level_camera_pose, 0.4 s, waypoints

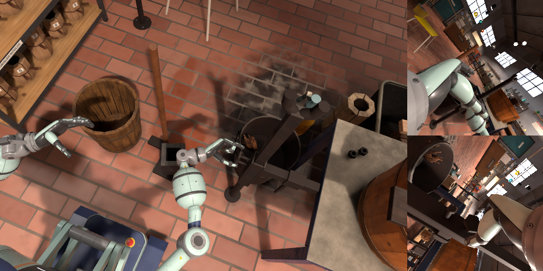R 212 1081 375, 92 -2 -38, 38 3 92, 44, tips 15 6 124, 15 87 126, 6 44 74, -10 40 66. L -340 870 348, 92 -8 -37, -37 3 -93, 96, tips 15 12 123, 21 -106 124, 4 -106 125, -13 -107 122. Camera 1719, 6 92 39, 100 -7 0
R553770344592498462538503592044t500500500i500500500m500500500r500500500 L415717337592492463463503407096t500500500i500500500m500500500r500500500

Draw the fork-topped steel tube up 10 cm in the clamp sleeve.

R553770344592498462538503592034t500507500i500491500
